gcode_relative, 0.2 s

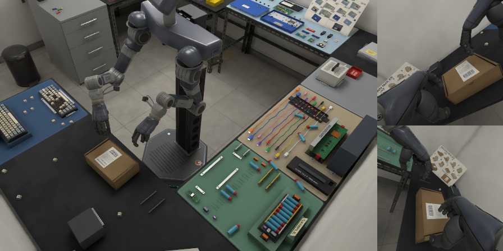R 487 67 951, 3 13 -99, 40 90 13, 60, tips 15 9 124, 21 84 125, 4 84 126, -13 85 122, -28 86 109. L 399 237 946, 27 5 -96, -95 -17 -28, 52, tips 15 -14 125, 24 -80 126, 7 -80 126, -10 -40 66, -21 -39 60. Base. Camera 815 1048 2075, -44 -49 -75, -77 64 3

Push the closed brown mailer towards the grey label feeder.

T1 G91 G1 X-6.8 Y-23.8 Z13.7 A1.9 B-1.6 C-3.2 S67.5
T1 M100 (thumb) 0.0 -2.3 0.0
T1 M100 (index) 0.0 2.2 0.0
T1 M100 (middle) 0.0 3.2 -0.1
T1 M100 (ring) 0.0 3.0 0.0
T1 M100 (little) 0.0 2.4 -0.5
